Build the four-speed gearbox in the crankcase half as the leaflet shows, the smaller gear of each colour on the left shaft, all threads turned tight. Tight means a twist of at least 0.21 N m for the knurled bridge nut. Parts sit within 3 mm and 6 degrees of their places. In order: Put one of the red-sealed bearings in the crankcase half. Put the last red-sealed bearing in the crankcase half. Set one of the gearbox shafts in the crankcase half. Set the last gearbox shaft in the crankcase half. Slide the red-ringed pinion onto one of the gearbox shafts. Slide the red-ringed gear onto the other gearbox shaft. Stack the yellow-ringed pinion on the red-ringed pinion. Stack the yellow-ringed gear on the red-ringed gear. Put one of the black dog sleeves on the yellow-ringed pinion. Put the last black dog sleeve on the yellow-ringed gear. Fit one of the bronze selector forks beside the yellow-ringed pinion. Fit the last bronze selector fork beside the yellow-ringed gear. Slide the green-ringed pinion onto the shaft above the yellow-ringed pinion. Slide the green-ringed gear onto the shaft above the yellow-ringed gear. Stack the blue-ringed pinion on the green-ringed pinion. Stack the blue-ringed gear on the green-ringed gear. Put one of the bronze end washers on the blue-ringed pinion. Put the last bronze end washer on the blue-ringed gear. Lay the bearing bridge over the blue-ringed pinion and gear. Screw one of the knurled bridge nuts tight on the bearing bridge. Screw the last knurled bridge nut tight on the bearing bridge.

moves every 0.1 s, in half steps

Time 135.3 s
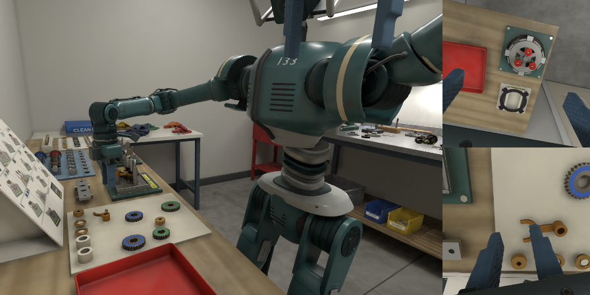C513 R416575433500600500573500432030e445515503 L531488330499600500551501414110e605448324

R517532430500466500500e486516442
R517532432500470500500e488514442
R512524448500478500500
R508516468500486500500
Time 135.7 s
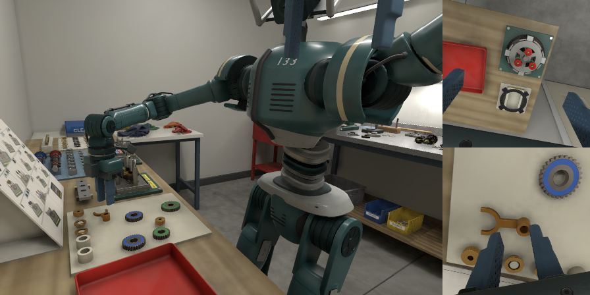C513 R420582419500600500586500449030e442519490 L531488330499600500551501414110e605448324

R504508486498492500500
R502504496
R500500500500500500500
hold
R500502500
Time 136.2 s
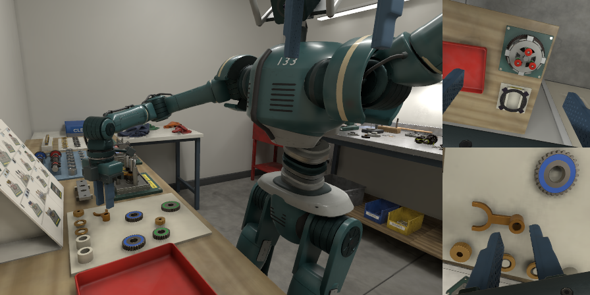C513 R420583417500600500588500452030e442519489 L531488330499600500551501414110e605448324

R500512500
R500524500
R500532500
R500536500
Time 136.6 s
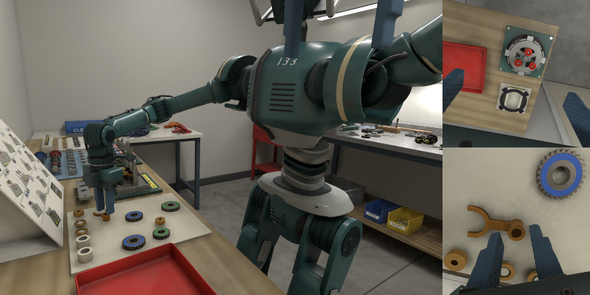C513 R420588417500600500588500452030e442521488 L531488330499600500551501414110e605448324

R500530500
R500518500500500500470
R500506500
R500502500
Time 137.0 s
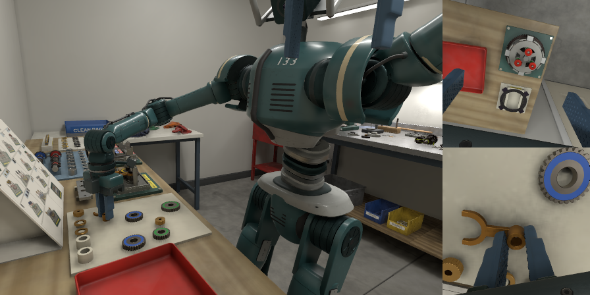C513 R420591417500600500588500452019e443523488 L531488330499600500551501414110e605448324

R500500500500502500500
hold
hold
R500488502500504500500
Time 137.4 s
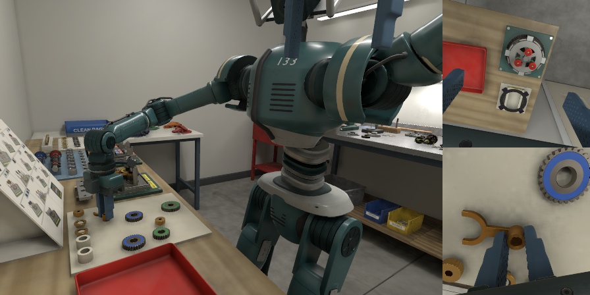C513 R420591417500600500587500451019e443523488 L531488330499600500551501414110e605448324

R498474506500512502500
R492456524500526502500
R486442544500538500500
R479438566500552498500
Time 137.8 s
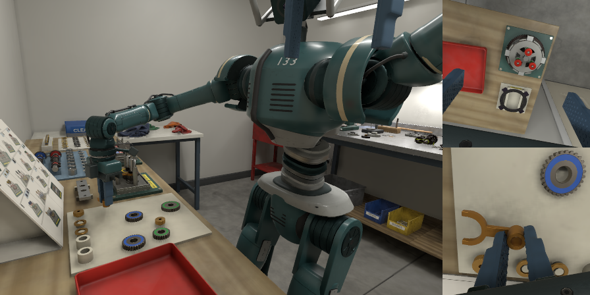C513 R418581424499600500575500433019e443520493 L531488330499600500551501414110e605448324

R475442582500562500500
R473448590500568500500e517464574
R473452594500572500500
R471456596500574500500
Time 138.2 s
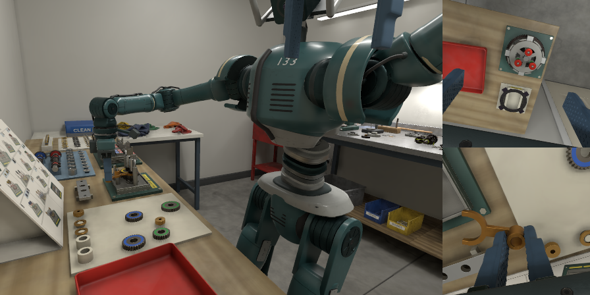C513 R412570443499600500532500405019e447513508 L531488330499600500551501414110e605448324

R471460596500574500500
R469464596500574498500
R469466598500572498500
R469470600502570500500
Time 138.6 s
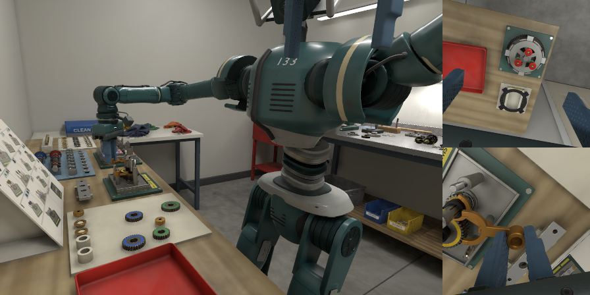C513 R406562464500600499479499402019e453507521 L531488330499600500551501414110e605448324

R469476600502566500500
R471484590500556500500
R477494576500544500500
R484504552500530500500
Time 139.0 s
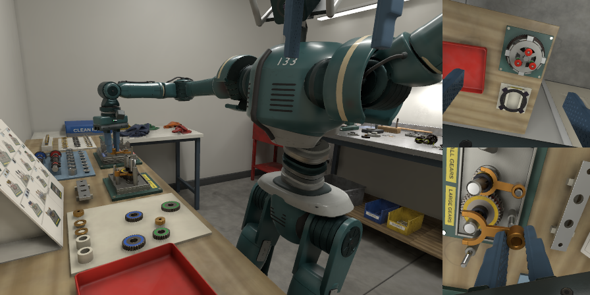C513 R400560483500600500443500418019e459503529 L531488330499600500551501414110e605448324

R490510528500518500500
R496508512502508502500
hold
R500500498500500500500
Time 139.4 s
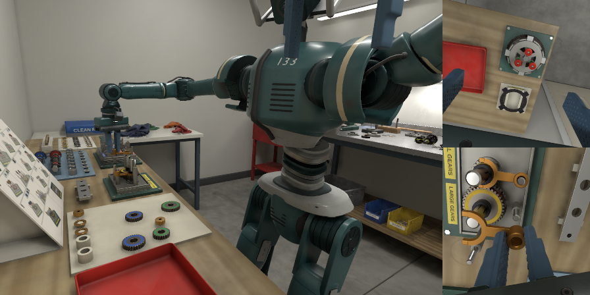C513 R400561485499600500439500421019e460502530 L531488330499600500551501414110e605448324

R500500498
R500502498
R500512498
R500526498500498498500
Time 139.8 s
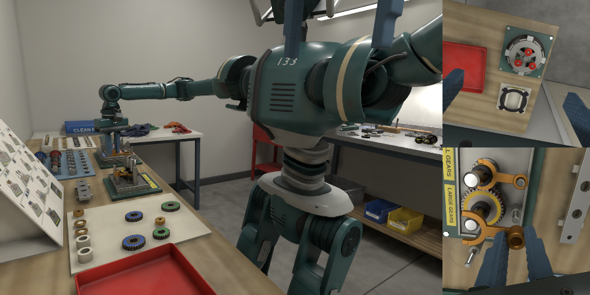C513 R400563485500600500439500421019e460503530 L531488330499600500551501414110e605448324

R500540500
R500544500
R502538500
R502528500
